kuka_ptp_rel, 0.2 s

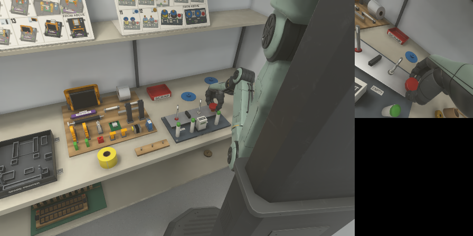R joints 13 -4 119 19 -83 -30, 515 -17 65, 0 0 -100, 94 34 0, 41, tips 20 25 149, 32 84 150, 8 86 149, -13 52 67. Torso joints 627. Base. Camera -332 297 747, 74 -11 -67, -10 -99 6

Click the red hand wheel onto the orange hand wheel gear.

PTP_REL {A1 0.00, A2 0.06, A3 -0.01, A4 -0.01, A5 -0.06, A6 0.02}
GRIP(39.9)
SET_index({index_x 0.0, index_y 1.1, index_z 0.0})
SET_middle({middle_x 0.0, middle_y 1.1, middle_z 0.0})
